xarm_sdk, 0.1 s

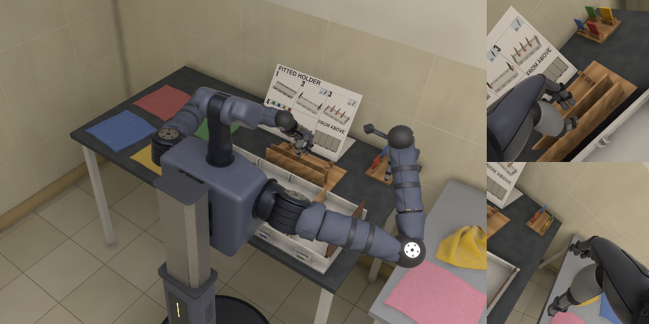R 485 -370 318, 0 0 -100, 100 0 0, 96, tips 15 -12 123, 21 106 124, 4 106 125, -13 107 122, -28 104 102. L 576 6 126, 0 -1 -100, -97 25 0, 17, tips 15 -31 124, 24 -63 125, 7 -63 125, -10 -40 66, -21 -39 59. Base. Camera -742 -638 1336, 62 43 -66, 59 -81 2
right.set_servo_cartesian([485.2, -370.0, 318.4, -180.0, 0.0, 90.0])
right.set_gripper_position(850)
right.move_thumb(14.9, -12.0, 123.1)
right.move_index(21.1, 105.6, 124.2)
right.move_middle(3.9, 106.3, 125.3)
right.move_ring(-12.6, 106.7, 121.6)
right.move_little(-28.2, 104.4, 102.2)
left.set_servo_cartesian([575.7, 6.4, 126.4, 180.0, -0.5, -104.5])
left.set_gripper_position(151)
left.move_thumb(15.0, -30.5, 124.0)
left.move_index(23.9, -62.6, 125.1)
left.move_middle(6.5, -62.6, 125.2)
left.move_ring(-10.0, -40.0, 66.3)
left.move_little(-21.0, -39.4, 59.2)
base.move(0.0, 0.0, 0.0)

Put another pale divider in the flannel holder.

right.set_servo_cartesian([485.3, -369.8, 318.6, -180.0, 0.0, 90.0])
left.set_servo_cartesian([595.5, 21.9, 126.9, 180.3, -0.2, -96.6])
left.set_gripper_position(154)
left.move_thumb(15.0, -30.6, 124.0)
left.move_index(24.0, -62.5, 125.1)
left.move_middle(7.3, -63.0, 125.2)
left.move_ring(-10.0, -40.0, 66.4)
left.move_little(-21.5, -39.6, 59.1)
